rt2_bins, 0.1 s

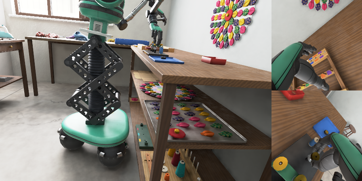R 382 -5 885, 0 0 -100, 29 -96 0, 21, tips 12 26 125, 24 60 125, 6 66 126, -10 43 56, -22 42 51. L 468 392 1051, 0 0 -100, -100 0 0, 96, tips 15 12 123, 21 -106 124, 4 -106 125, -13 -107 122, -28 -104 102. Base. Camera 119 -1169 916, 12 94 -31, 99 -10 9

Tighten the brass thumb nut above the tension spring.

0 128 128 128 128 128 128 192 128 127 128 128 129 128 128 129 128 128 128 128 128 128 128 128 128 128 128 128 128 0 128 128 128 128 128 128 128 128 128 128 128 128 128 128 128 128 128 128
